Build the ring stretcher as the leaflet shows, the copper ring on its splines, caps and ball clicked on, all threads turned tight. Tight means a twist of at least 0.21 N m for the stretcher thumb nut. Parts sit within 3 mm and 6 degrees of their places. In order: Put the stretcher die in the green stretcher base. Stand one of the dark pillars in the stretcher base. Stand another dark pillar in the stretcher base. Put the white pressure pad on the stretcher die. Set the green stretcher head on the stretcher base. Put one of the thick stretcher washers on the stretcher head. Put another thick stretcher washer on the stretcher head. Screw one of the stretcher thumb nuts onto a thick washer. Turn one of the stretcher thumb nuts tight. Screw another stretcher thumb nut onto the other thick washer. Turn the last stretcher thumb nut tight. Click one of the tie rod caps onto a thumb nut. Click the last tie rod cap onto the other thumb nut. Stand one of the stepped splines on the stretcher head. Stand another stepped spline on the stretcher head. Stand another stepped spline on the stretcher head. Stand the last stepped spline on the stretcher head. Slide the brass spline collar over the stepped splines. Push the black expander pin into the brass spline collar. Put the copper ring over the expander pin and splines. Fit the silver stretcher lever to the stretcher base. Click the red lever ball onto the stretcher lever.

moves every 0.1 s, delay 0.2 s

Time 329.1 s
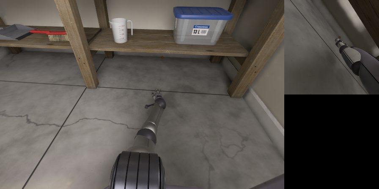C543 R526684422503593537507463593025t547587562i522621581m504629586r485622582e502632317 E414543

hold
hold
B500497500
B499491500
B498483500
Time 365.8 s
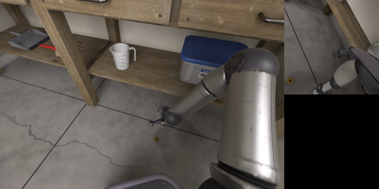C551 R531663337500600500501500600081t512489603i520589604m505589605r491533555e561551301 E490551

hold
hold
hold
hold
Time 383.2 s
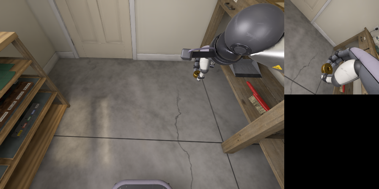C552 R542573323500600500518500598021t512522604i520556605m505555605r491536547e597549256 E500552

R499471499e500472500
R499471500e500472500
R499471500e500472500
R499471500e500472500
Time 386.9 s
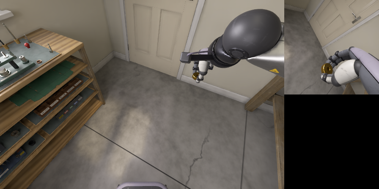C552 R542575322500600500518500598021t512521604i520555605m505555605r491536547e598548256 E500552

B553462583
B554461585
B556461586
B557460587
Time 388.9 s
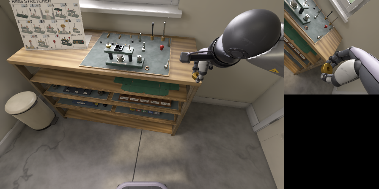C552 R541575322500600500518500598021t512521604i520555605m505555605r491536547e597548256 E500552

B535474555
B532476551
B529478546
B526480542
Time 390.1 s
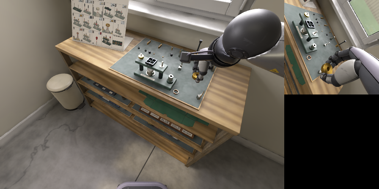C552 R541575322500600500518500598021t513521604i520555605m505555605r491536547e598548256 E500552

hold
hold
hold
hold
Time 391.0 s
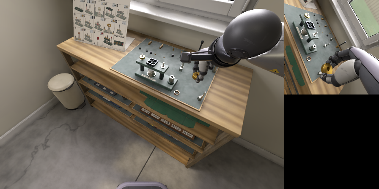C552 R542575322500600500518500598021t513521604i520555605m505555605r491536547e598548256 E500552

B545504494
B555505492
B560506492
B560506492
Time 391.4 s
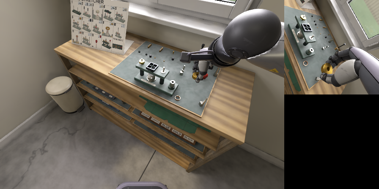C552 R542575323500600500518500598021t513521604i520555605m505555605r491536547e598548257 E500552

B557506492
B551505493
B540504495
B526503497
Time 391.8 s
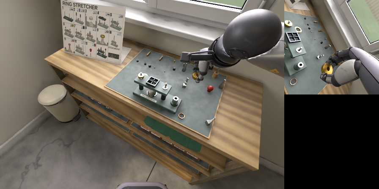C552 R542575322500600500518500598021t513521604i520555605m505555605r491536547e598548255 E500552

B512501498
hold
Rt500511498i500493498m500496499
hold
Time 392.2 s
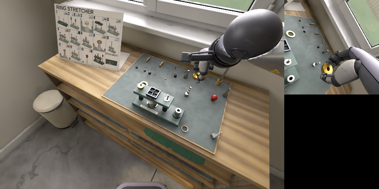C552 R542575322500600500518500598021t513521604i520555605m505555605r491536547e598548254 E500552

hold
hold
hold
hold
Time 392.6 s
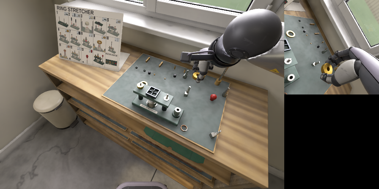C552 R542575322500600500518500598021t512521605i521555605m505555605r491536547e598548256 E500552

R495502500500495500500
R491506501500489500500
R485512502500482500500
R481518503500476500500
R477525504500471500500t502511497
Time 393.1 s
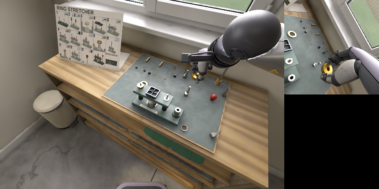C552 R541576323500600500514500599021t512521605i521555605m505555605r491536547e598549256 E500552

R475529505500467500500
R473532505500465500500
R473533505500465500500
R474532504500467500500
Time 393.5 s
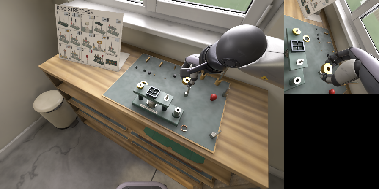C552 R534583324500600500485500599021t512521604i521555605m505555605r491536547e599552258 E500552

R477530504501470501500
R481525503501475501500
R486520502501481501500
R491513501
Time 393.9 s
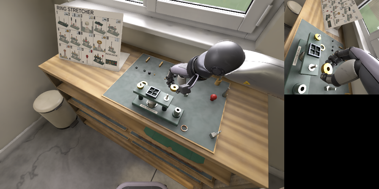C552 R527593325501600500451501587021t512521604i521555605m505555605r491536547e599555261 E500552

R495507500500495500500
R497502500
hold
hold
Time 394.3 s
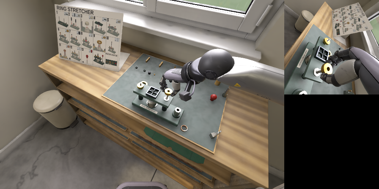C552 R523598326500600500437500578021t512521604i521555605m505555605r491536547e598557263 E500552

Rt503511497
hold
hold
hold
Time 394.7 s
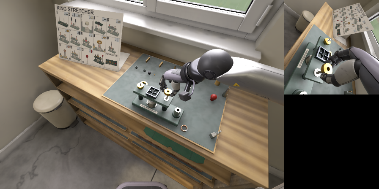C552 R523598326500600500437500578021t513521604i521555605m505555605r491536547e598557264 E500552

R498500499
hold
hold
Rt500511498i498493498m500496498
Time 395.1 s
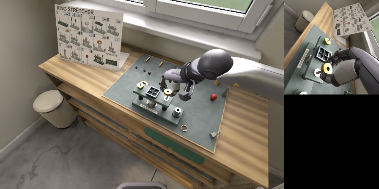C552 R523598326500600500437500578021t514521604i521555605m505555605r491536547e598557264 E500552

hold
hold
R499499500501499500500
R500499500
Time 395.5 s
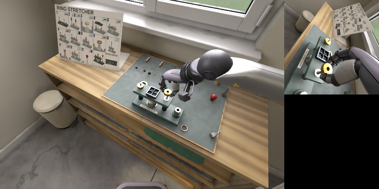C552 R523599326500600500437500578021t513521605i520555605m505554605r491536547e598557264 E500552

R500500501502500499500
R501501501503500499500
R500502500
R500502500
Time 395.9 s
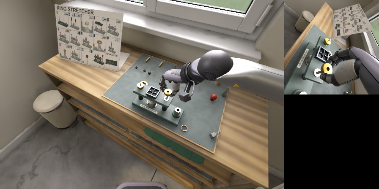C552 R523599326500600502437499577021t513521605i520555605m505554604r491536547e598557264 E500552

R499503499
R499504500
R499505500
R499505500
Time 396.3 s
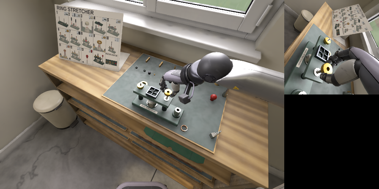C552 R523600326501600503436498577021t513521605i520555605m505554604r491536547e598557263 E500552

hold
R499502499
hold
hold
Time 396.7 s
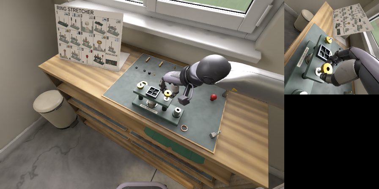C552 R523601327501600503436498577021t513521605i520555605m505554604r491536547e598558263 E500552

hold
R499504500499500500500
R499509500498500500500
R499513499497500501500t500512497m500497499
R499513499497504501500
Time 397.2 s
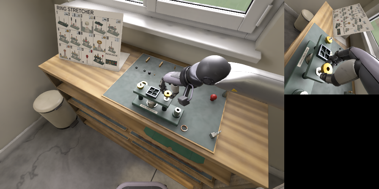C552 R523602326501600503436498577021t513521605i520555605m505554604r491536547e599558263 E500552

R499509499498521500500
R499505499499541500500
R498501499500558499500e481477518
R499500499501569500500
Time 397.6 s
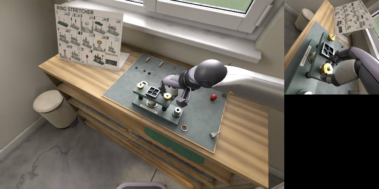C552 R523606326500600500441500581021t512522604i520555605m505555605r491536547e598558264 E500552

R499500500501574500500
R499500500502576500500t504510498m500494498
R499500499502576499500
R499500499502576499500e441479538
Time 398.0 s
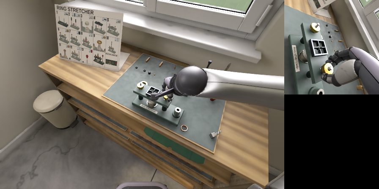C552 R523606326500600498503502600021t511522604i521555605m505556605r491536547e591550271 E500552

R499500499501576498500
R499501499500576498500e440483526
R498500499500576498500e441480517
R498500499500576499500e443480511
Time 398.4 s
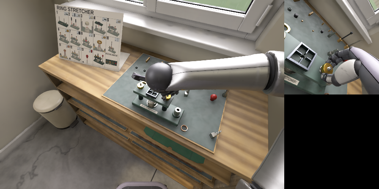C552 R524606326499600500575501566021t512522605i520555605m505555605r491536547e574542283 E500552

R498500499500577499500e452488509
R498500499500577499500e461494508
R498500499500577499500
R498500500500576500500
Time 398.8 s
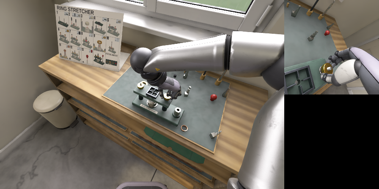C552 R524606326500600500599500490021t512521605i520555605m505555604r491536547e556536288 E500552

R499500500500576500500
R499500500500576500500
R499500500500576500500e526512501
R499500500500576500500e543518497
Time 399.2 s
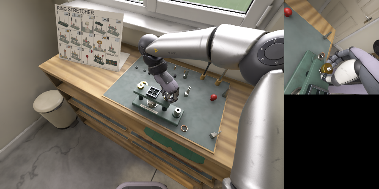C552 R524606326500600501560501420021t512521605i520555605m505555604r491536547e551538290 E500552

R499501500499576501500e558525492
R499501500499577501500e568531485
R499500500499577501500e571534477
R499500500499577501500
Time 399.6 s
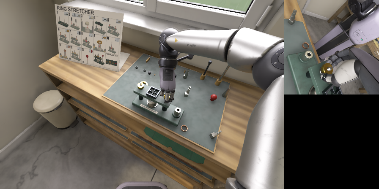C552 R523606326501600501483502402021t512521605i520555605m505555604r491536547e562542290 E500552

R499500499500577501500e557514460
R499500499500577501500
R499500499500577502500t503512497m500496499
R499500499501575502500
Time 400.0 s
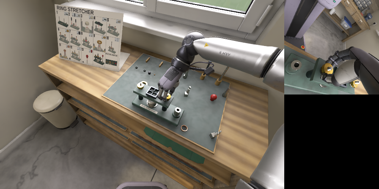C552 R523606326502600501416502446021t512521605i520555605m505555604r491536547e581550282 E500552

R499500499501557503500
R499500499501535503500
hold
hold
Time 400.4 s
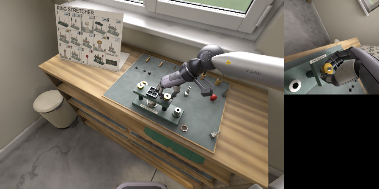C552 R523606327501600500404501527021t512522604i520555605m505555605r491536547e591545266 E500552

hold
hold
R499500499500499500500t504510498i499494499m500496499
Rt501504499i499497499m500498499
